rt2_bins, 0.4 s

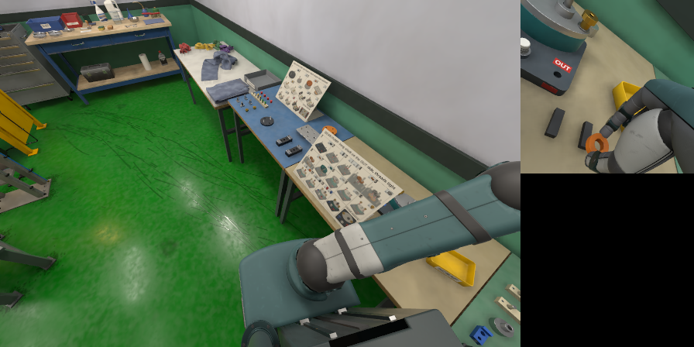R 74 -477 62, 0 0 -100, -1 -100 0, 11, tips 15 29 124, 15 66 126, 7 45 63. Base. Camera 13 158 818, 59 -12 -80, -20 -98 0

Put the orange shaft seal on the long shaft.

0 159 67 162 129 128 141 255 128 128 128 128 128 128 128 128 128 128 128 128
